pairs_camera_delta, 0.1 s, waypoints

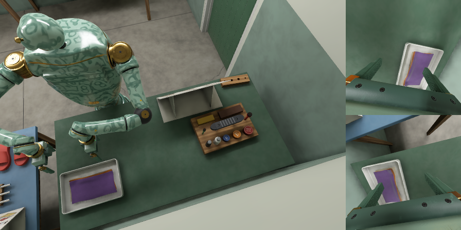R -627 237 1003, 4 53 84, -28 -81 52, 110. L -394 180 1023, 5 54 84, 27 80 -53, 110. Base. Camera 2000, 0 -39 -92

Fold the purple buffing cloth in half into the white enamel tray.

done
